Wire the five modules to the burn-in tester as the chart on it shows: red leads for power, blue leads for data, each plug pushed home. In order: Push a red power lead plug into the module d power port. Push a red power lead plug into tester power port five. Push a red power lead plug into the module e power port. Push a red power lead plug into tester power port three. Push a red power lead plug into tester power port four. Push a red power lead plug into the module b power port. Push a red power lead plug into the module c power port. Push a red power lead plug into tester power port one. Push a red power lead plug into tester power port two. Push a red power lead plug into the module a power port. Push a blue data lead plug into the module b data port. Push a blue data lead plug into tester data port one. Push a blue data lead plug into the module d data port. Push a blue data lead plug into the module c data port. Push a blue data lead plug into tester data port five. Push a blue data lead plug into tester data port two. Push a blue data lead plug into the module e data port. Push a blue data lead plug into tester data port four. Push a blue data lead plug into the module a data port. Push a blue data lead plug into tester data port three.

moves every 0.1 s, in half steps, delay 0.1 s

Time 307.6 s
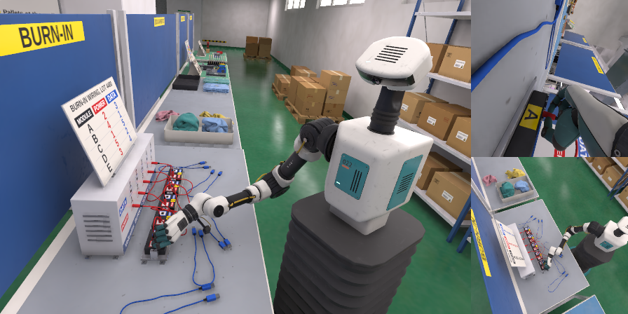C526 R438681437409540490506489401004t518532607i519557609m507546562r490543555l478542551e550655502

R530486500t500497500i499507500m500498507r500499504l501498506
R542486502t500501500i500501500m500499507r500498506l501498505
R557482504m500500505r500499505l500500502
R568480505i500499500l500500502
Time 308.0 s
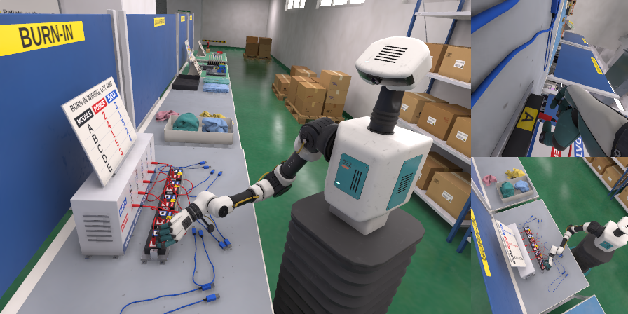C526 R444679438409540490506489401014t517527606i517568608m507543571r490541562l478539556e556654506

R581476506m500500502r500500502
R584472505r500500502
R560458503l501500502
R525448500
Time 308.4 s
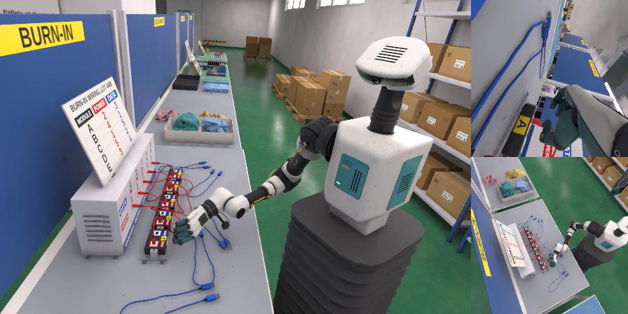C526 R460675439409541490506489401013t517527606i517567608m507543574r490540566l478539558e567651513

R497454496
R489470494
R489484494
hold
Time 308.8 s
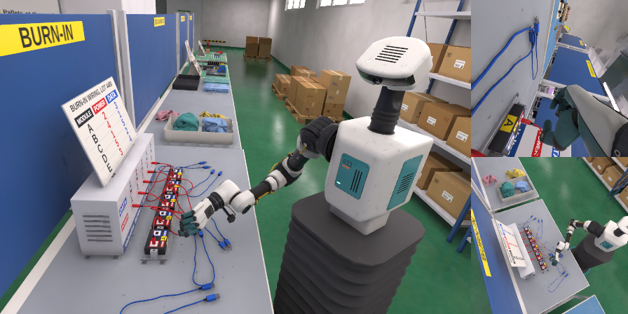C526 R460667439409540490506489401013t517527606i517567608m507543574r490541566l479539559e564648516

hold
hold
R501498498
B500501499
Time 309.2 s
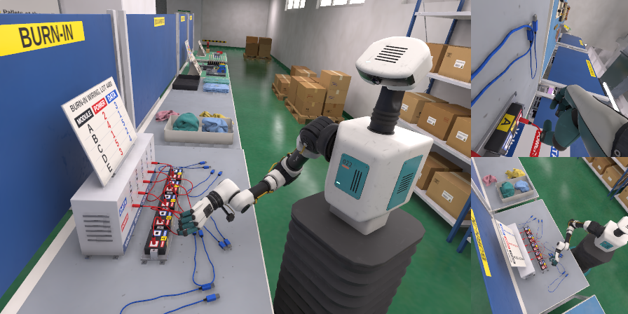C526 R460667439409540490506489401013t517527606i517567608m507543574r490541566l479539559e563648517

B499508490
B499520474
B499534456
B499544444
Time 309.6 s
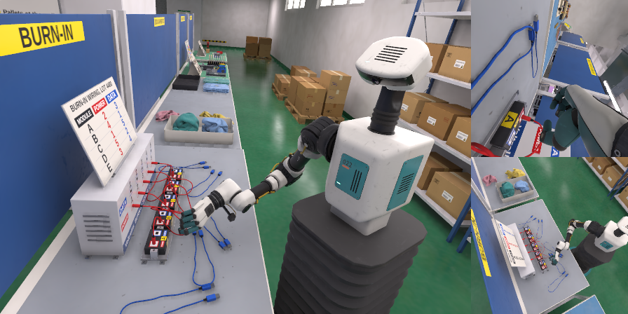C526 R463667443409541495501489401013t517527606i517567608m507543574r490541566l479539559e574648512

B499548438
B499545442
B499538451
B499524468
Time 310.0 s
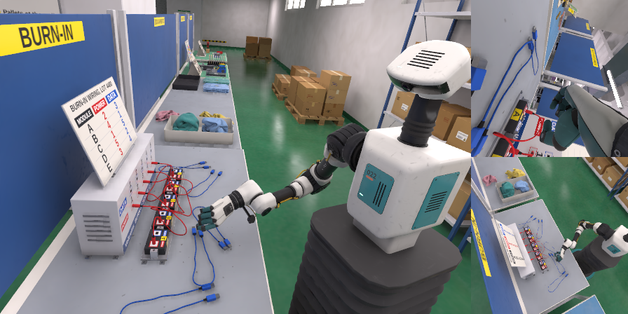C526 R479666448409540510484489402013t517527606i517567608m507543574r490541566l479539559e598648500

B500510485
hold
hold
hold
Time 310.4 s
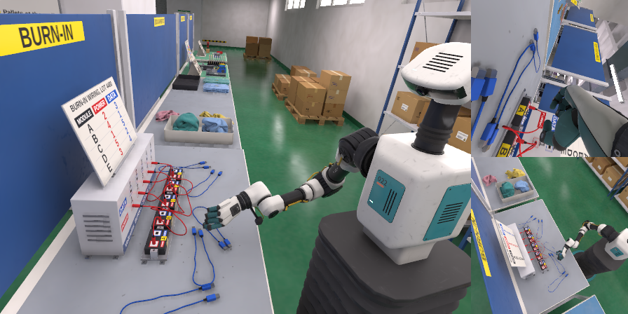C526 R481667450410540514480489403013t517527606i517567608m507543574r490541566l479539559e601648499

hold
hold
hold
hold
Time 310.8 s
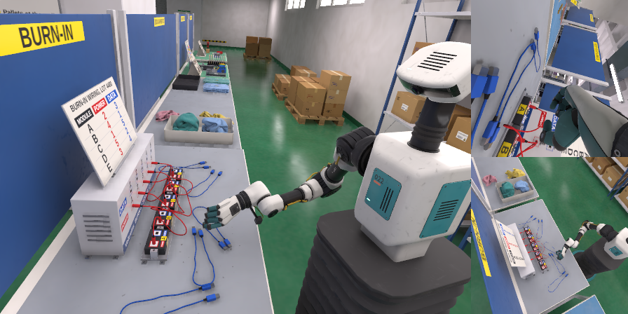C526 R482666450410540514480489403013t517527606i517567608m507543574r490541566l479539559e602648498

hold
hold
hold
R500496496497502494500
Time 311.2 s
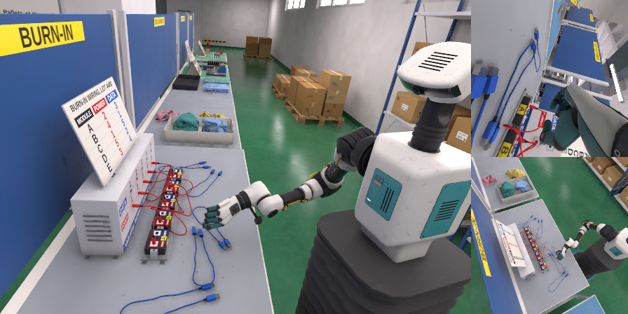C526 R481667451410540514480489403013t517527606i517567608m507543574r490541566l479539559e601648498

R500496496492504486500
R501498498485508473500
R502500501480512462500
R504502502473516449500
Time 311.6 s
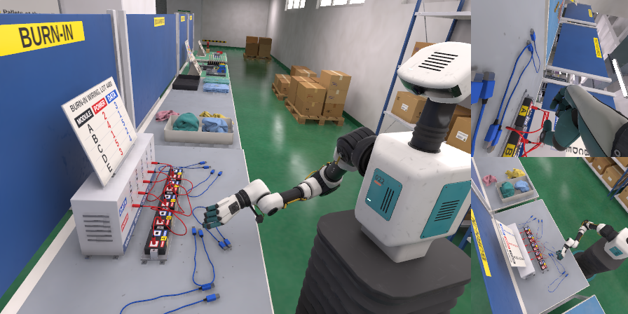C526 R482667450414549514476486404013t517527606i517567608m507543574r490541566l479539559e600647500

R506504506470518443500
R508508507467520439500
R510510508467520439500
R510514508466522438500
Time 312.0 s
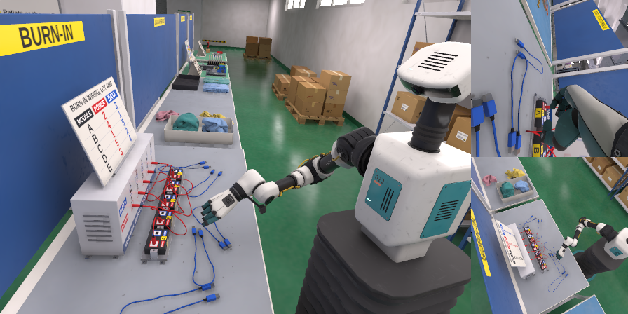C526 R484669452439579510459480411013t517527606i517567608m507543574r490541566l479539559e590638509

R509516509466520438500
R509518509465520440500
R510520510465518440500
R512524511465518440500
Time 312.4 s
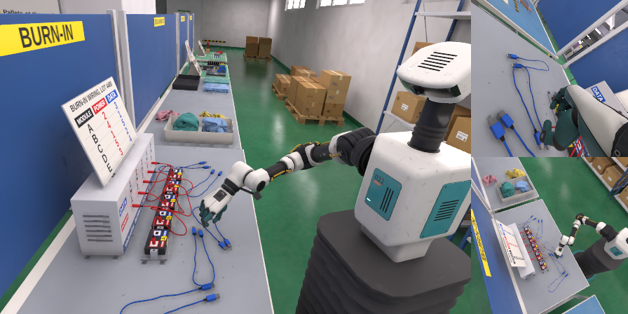C526 R487674453477597495439482423013t517527606i517567608m507543574r490541566l479539559e580626516

R512526511464516441500
R510530510464514444500
R510532510464512449500
R510530508469510456500
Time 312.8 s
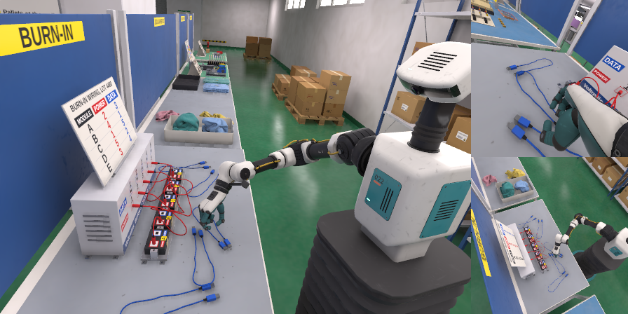C526 R491680455518593469424493435013t517527606i517567608m507543574r490541566l479539559e574627513

R509526505475508466500
R506522501484504480500
R505518498
hold
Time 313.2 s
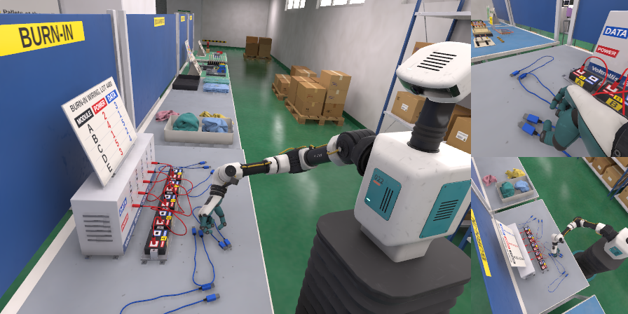C526 R493686456535582454421499439013t517527606i517567608m507543574r490541566l479539559e572632509

hold
R501498498
hold
hold
R510506482501500498500
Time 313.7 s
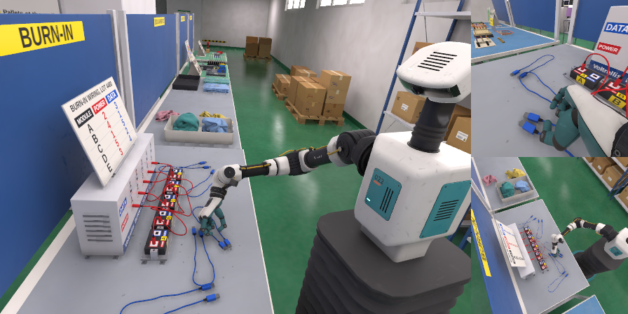C526 R493687456535582455421500439013t517527606i517567608m507543574r490541566l479539559e572632509

R517516464
R524522452
R522522455
R515520472
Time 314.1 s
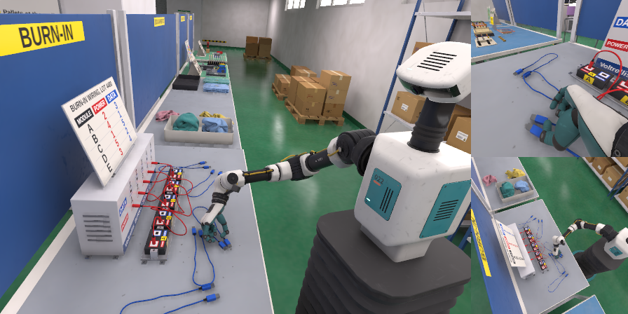C526 R497691449535582455421500439013t517527606i517567608m507543574r490541566l479539559e575638505

R507518488
R497512494
R490506490
R487508486
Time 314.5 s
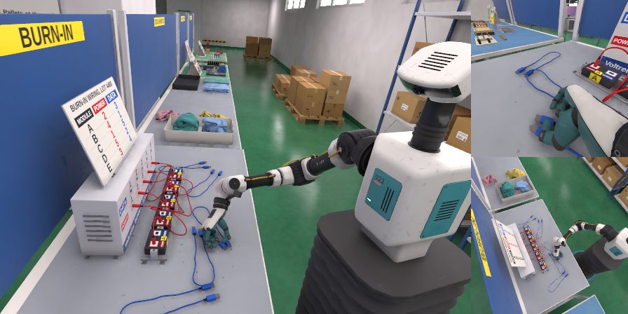C526 R497693447535582455421500439013t519527605i517567608m507543574r490541566l479539559e575641502

R485512485t497499502
R484512487
R485512485t495499502
R485510485t493500502
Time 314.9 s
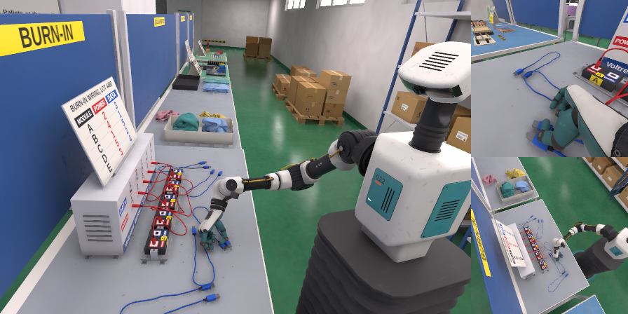C526 R494693445535582455421501439014t522526606i517567608m507543574r490541566l479539559e573644498

R487508486t492500502
R493502492t492500502
R498492499
R494486511t493501501
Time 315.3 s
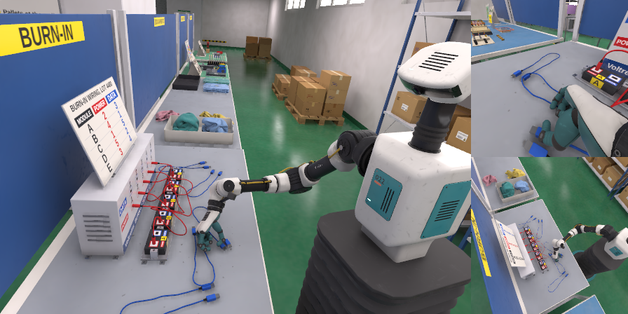C526 R493692443536582455421501439014t517526607i517567608m507543574r490541566l479539559e572645496

R487480520
R482476524t499500500
R484476525t504500499
R484478525t505500499
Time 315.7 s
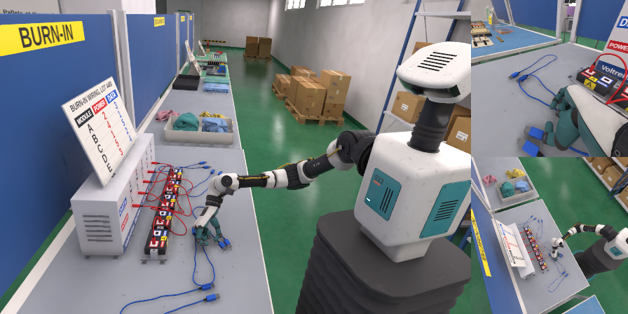C526 R489689448535582455421500439013t513527607i517567608m507543574r490541566l479539559e569641499

R483480523
R490486515
R497492505
hold
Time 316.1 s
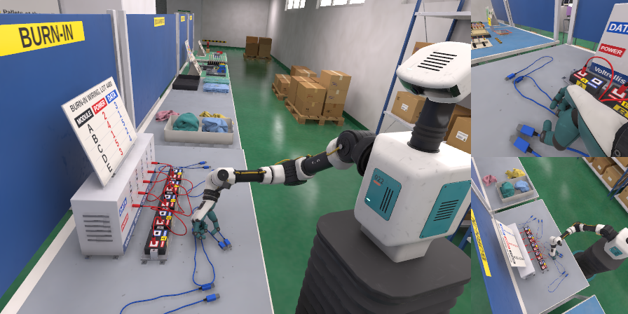C526 R487687451535582455421500439013t517527607i517567608m507543574r490541566l479539559e567639500

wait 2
R504492502
R510488508
R519482515
R527480517
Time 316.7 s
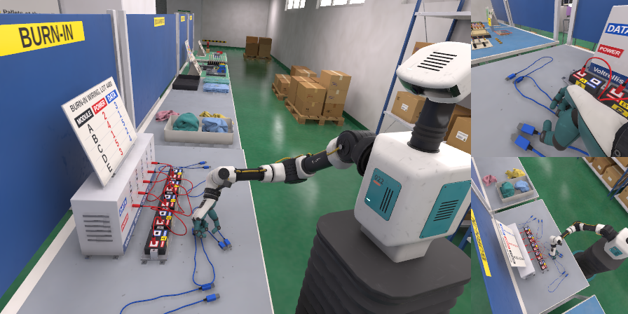C526 R488686452535582455421500439013t517527607i517567608m507543574r490541566l479539559e568638502

R527490517
R522504514
R514512508
R506512501
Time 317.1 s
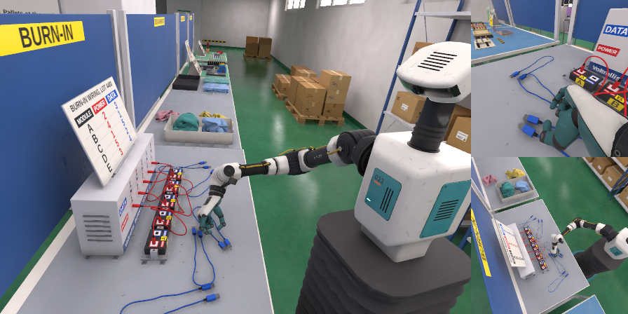C526 R493685456535582455421500439013t517527607i517567608m507543574r490541566l479539559e571632508

hold
R501502498
hold
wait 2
R508502486499500502500
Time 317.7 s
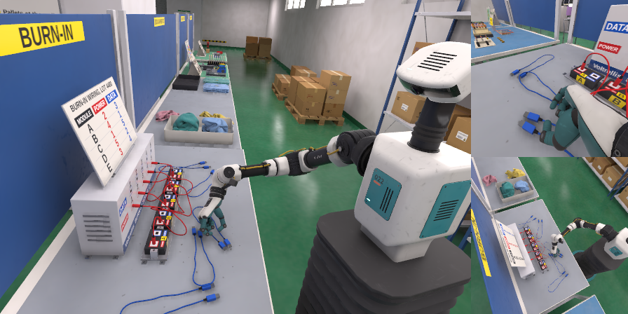C526 R493687456535582455421500439013t517527607i517567608m507543574r490541566l479539559e572633508

R513508475
R517514468
R515514467
R515514467
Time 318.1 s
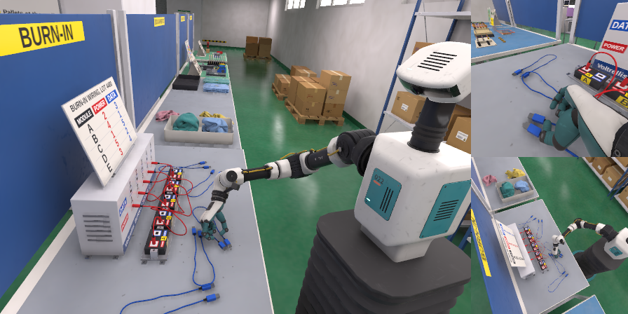C526 R496689451535582454421499439013t517527607i517567608m507543574r490541566l479539559e574636506

R516512470
R512516479
R506516489
R497512494
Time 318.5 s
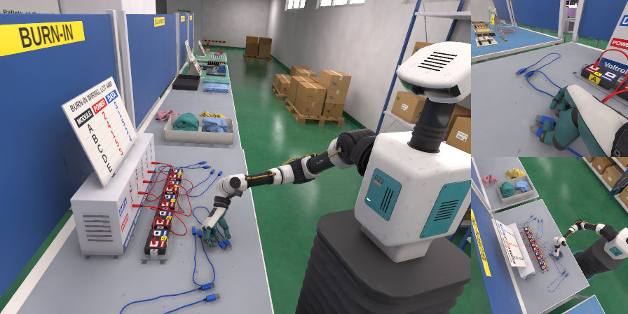C526 R498692447535582454421499439013t518527606i517567608m507543574r490541566l479539559e576640504

R492506493
R488506489
R489510487t497500501
R488510489
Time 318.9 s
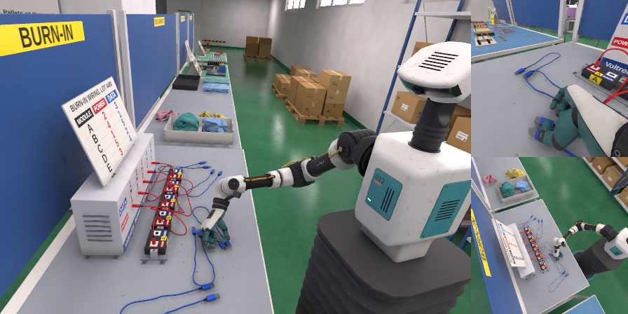C526 R496693446535582455421500439013t520527606i517567608m507543574r490541566l479539559e574642501

R488510489t495500501
R486510488
R486510488t493500502
R486510488
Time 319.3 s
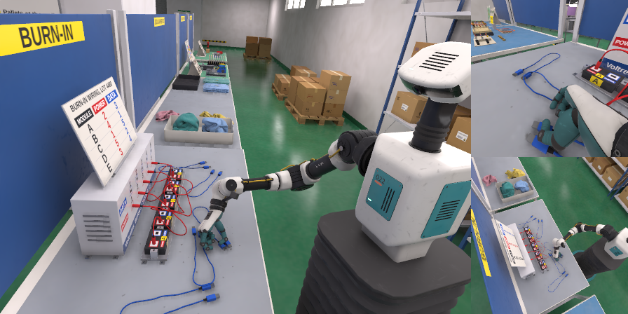C526 R494693444535582455421500439014t521526605i517567608m507543574r490541566l479539559e573644498

R490510490t492500502
R497500494
R500492500t493501501
R494484511
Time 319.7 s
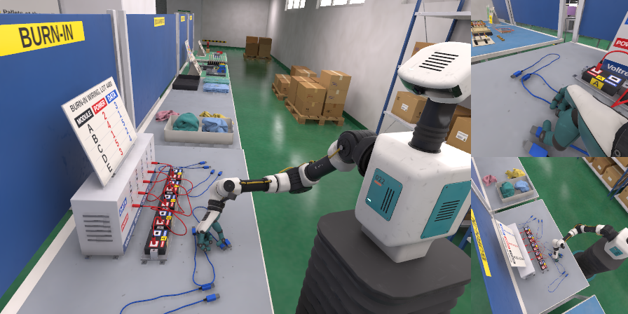C526 R493692443535582455421500439013t516527607i517567608m507543574r490541566l479539559e572645496

R487480520
R482478524t501500500
R483478523t504500499
R484478525t504500499
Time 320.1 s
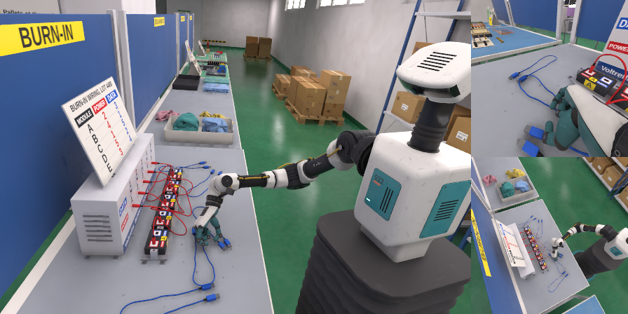C526 R489689448535582454421500439013t514527607i517567608m507543574r490541566l479539559e569641499

R485478524t503500499
R490484515
hold
R501496498
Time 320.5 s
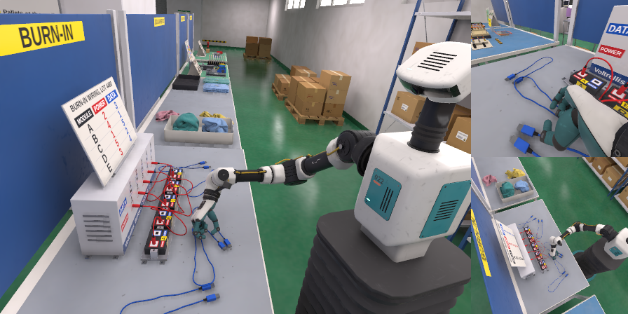C526 R487686451535582454421499439013t517527606i517567608m507543574r490541566l479539559e567639500

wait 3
R505494503
R510490508
R517484514
R524482518
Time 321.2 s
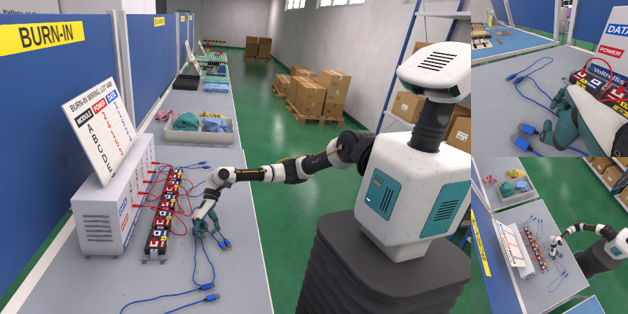C526 R488686452535582454421499439013t517527606i517567608m507543574r490541566l479539559e568637503

R526490519
R524504515
R514512508
R506512501
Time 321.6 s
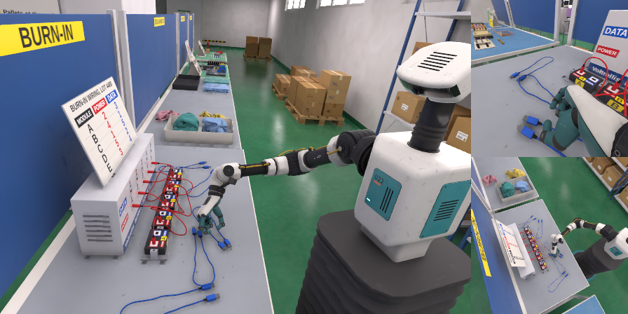C526 R492685455534582454421499439013t517527606i517567608m507543574r490541566l479539559e571632509

R501506498
hold
hold
hold
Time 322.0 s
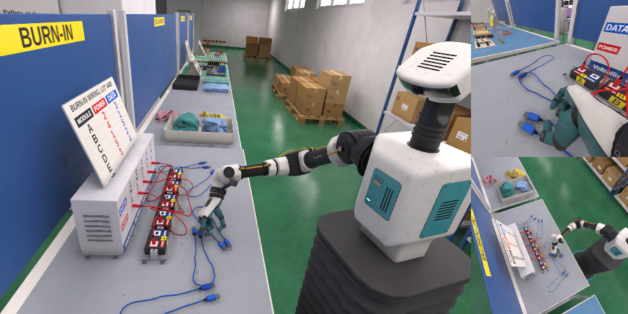C526 R493687456535582454421499439013t517527606i517567608m507543574r490541566l479539559e572633508

R510506482
R519516465501502498500
R525522454
R524522456
R516520470
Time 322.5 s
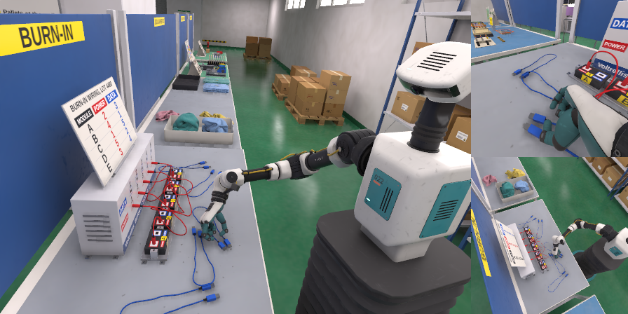C526 R496690450535582454420500439013t517527606i517567608m507543574r490541566l479539559e575638505

R506518485
R497512494
R490508492t499499501
R486508488
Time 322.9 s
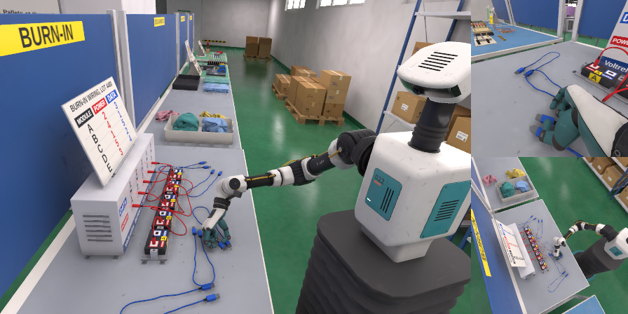C526 R497693447535582454420500439013t519527605i517567608m507543574r490541566l479539559e575641502

R485510485t497499502
R485512485t496499502
R484512487t495500502
R484510487t494500502
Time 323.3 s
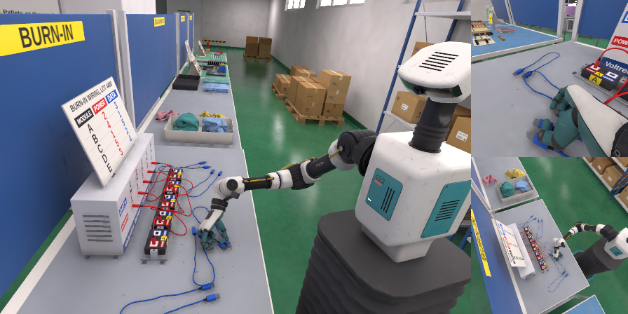C526 R495693445535582455420500439013t521527605i517567608m507543574r490541566l479539559e573643499

R486508488t492500502
R493502492t491500502
R498492499
R494486511
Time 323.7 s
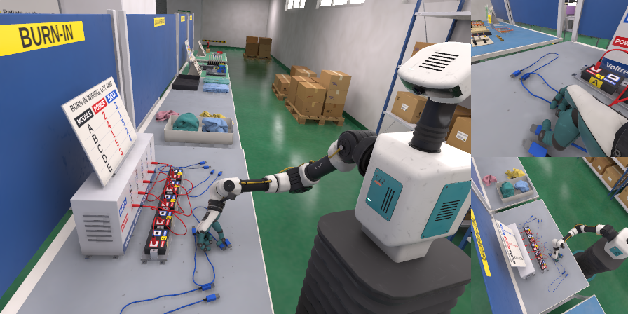C526 R492693443535582455420501440014t518526607i517567608m507543574r490541566l479539559e572645496

R488482521t496500501
R484478525t499500500
R484476525t503500499
R482476524t504500499
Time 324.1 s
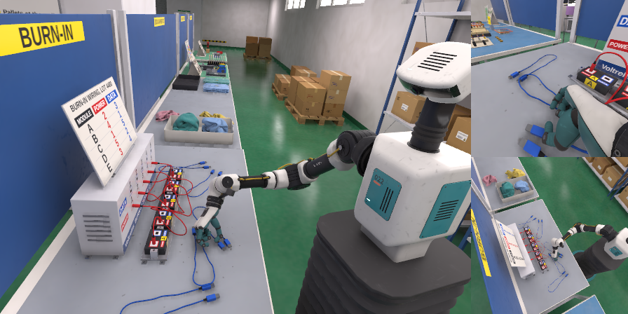C526 R490690447535582454420500440014t513527608i517567608m507543574r490541566l479539559e569641499

R484478521
R490484515
hold
hold
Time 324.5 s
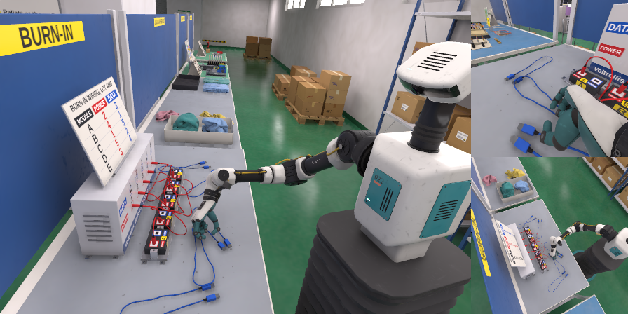C526 R487687451535582454420500440013t517527607i517567608m507543574r490541566l479539559e567639501

hold
hold
R506494501
R511490506500502500500
R518482512
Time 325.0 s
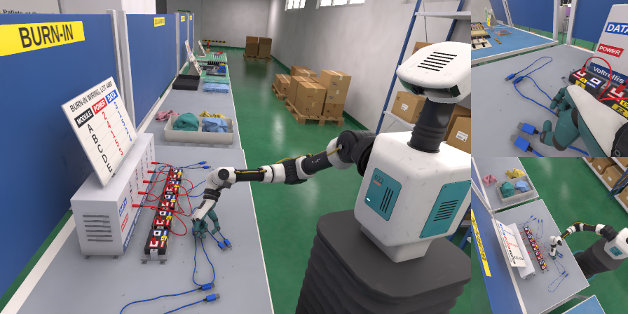C526 R488686452535582454420500440013t517527607i517567608m507543574r490541566l479539559e568638502

R524480515
R525492516
R523506512500502500500
R512512507
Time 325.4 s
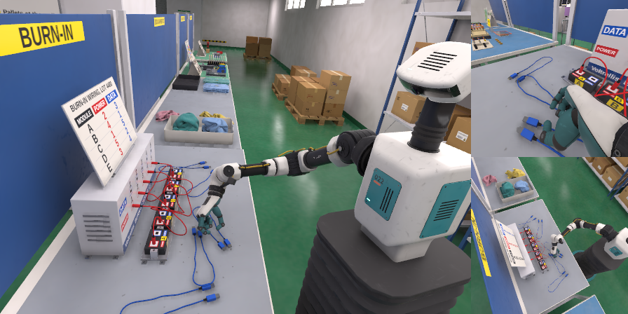C526 R492684455534582454420500440013t517527607i517567608m507543574r490541566l479539559e571633508

R506510501
R501506498
R501502498
hold
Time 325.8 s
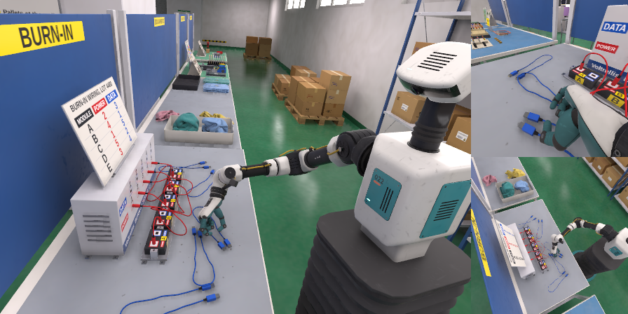C526 R493687456534582454419500441013t517527607i517567608m507543574r490541566l479539559e572632509

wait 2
R511506481
R518516462500498500500
R526522453
R522520455501498503500
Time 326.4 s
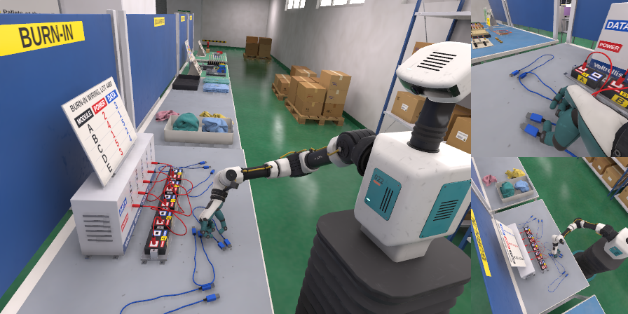C526 R494688453534582454420500441013t517527607i517567608m507543574r490541566l479539559e573635507

R516520470
R506518485
R497512494
R490508492
